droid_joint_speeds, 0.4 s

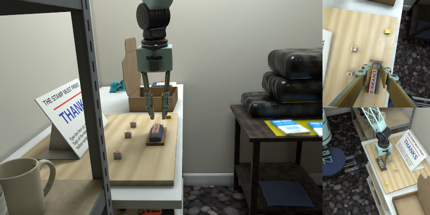R joints 56 50 93 -4 31 37, 513 -727 97, 2 -9 -100, -100 -3 -1, 30. Torso joints 198. Base. Camera 400 249 400, 10 -96 -28, -100 -9 -5

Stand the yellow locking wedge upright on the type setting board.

[0.04, -0.03, 0.13, -1.04, -0.51, 0.82, 0.83, 0.000, 0.000, 0.000, 0.000]
